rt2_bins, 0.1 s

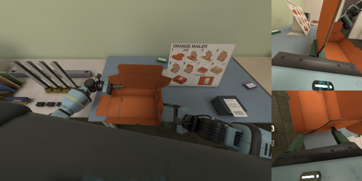R 377 -110 853, 44 61 -66, 79 10 61, 91. L 513 163 867, 16 -99 1, -98 -16 -14, 3. Base. Head 10 55. Camera 168 13 1337, 57 10 -82, 18 -98 0

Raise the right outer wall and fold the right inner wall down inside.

0 125 129 126 129 127 119 35 128 128 128 128 128 128 255 128 128 128 128 128
